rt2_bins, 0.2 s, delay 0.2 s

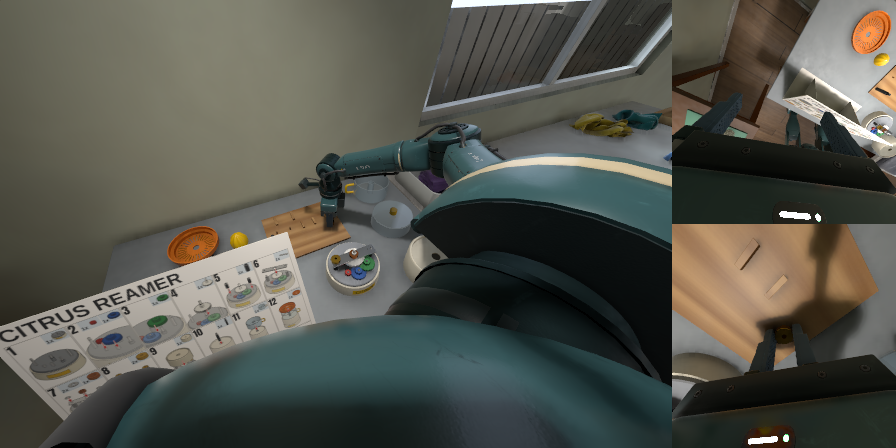R 486 -386 825, 1 1 -100, 68 -73 0, 25. L 505 314 1252, 0 0 -100, 0 -100 0, 110. Base. Head -42 48. Camera 88 -53 1381, 50 -45 -74, -67 -74 0

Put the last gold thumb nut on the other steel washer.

0 127 128 134 128 128 130 255 128 128 128 128 128 128 0 128 128 128 128 128
